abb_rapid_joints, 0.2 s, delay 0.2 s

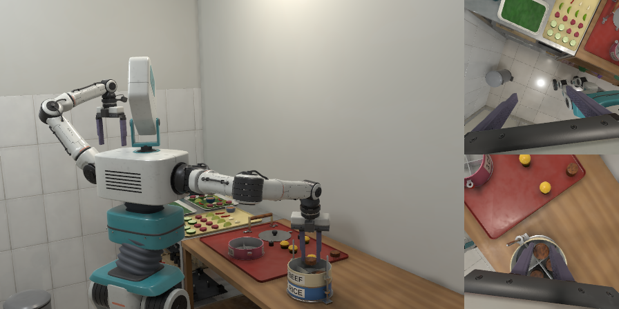R joints 79 122 -91 110 -83 70 -29, 223 -589 930, 15 4 -99, 25 -97 0, 40. L joints 13 138 11 96 142 -105 12, 299 395 1285, 0 0 -100, 0 -100 0, 128. Torso joints 393. Base. Camera -1226 -1109 1568, 86 49 -17, 49 -87 -3
T_ROB_R: MoveAbsJ [78.5,122.4,-90.8,109.6,-83.1,70.4,-29.0], vmax, fine, tool0;
T_ROB_R: g_MoveTo 40.4;
T_ROB_L: MoveAbsJ [12.9,138.4,10.6,95.9,142.0,-105.1,12.3], vmax, fine, tool0;
T_ROB_L: g_MoveTo 128.0;
Set_torso [392.9];
Set_base [0.0,0.0,0.0];

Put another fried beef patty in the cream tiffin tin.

T_ROB_R: MoveAbsJ [78.9,121.1,-96.4,108.9,-85.0,65.4,-28.9], vmax, fine, tool0;
T_ROB_R: g_MoveTo 40.3;
T_ROB_L: MoveAbsJ [12.8,138.5,10.7,95.6,142.0,-105.3,12.2], vmax, fine, tool0;
Set_torso [391.5];
